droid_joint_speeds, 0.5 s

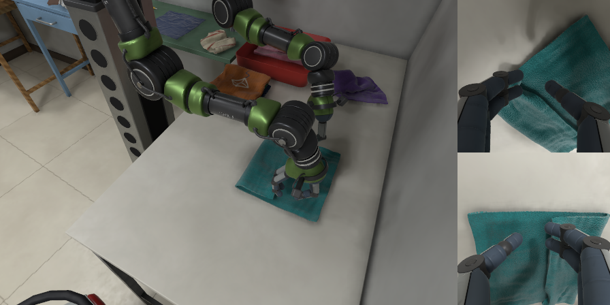R joints 5 14 82 7 -65 169, 585 -256 58, -16 1 -99, -98 -9 15, 28, tips 0 -23 145, 12 22 146, -12 22 146. L joints -23 18 75 20 -59 149, 579 -30 63, -3 0 -100, 65 -76 -2, 28, tips 0 23 146, 12 -22 147, -12 -22 147. Torso joints 709. Base. Camera 604 -670 659, -28 59 -76, 90 43 0

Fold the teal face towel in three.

[-0.01, 0.04, -0.03, -0.02, 0.12, 0.03, 0.77, 0.000, 0.000, 0.000, 0.000, 0.000, 0.000, 0.000, 0.000, 0.000, 0.02, 0.00, 0.05, 0.10, 0.02, -0.27, 0.78, 0.000, 0.000, 0.000, 0.000, 0.000, 0.000, 0.000, 0.000, 0.000, 0.000, 0.000, 0.000, 0.000]
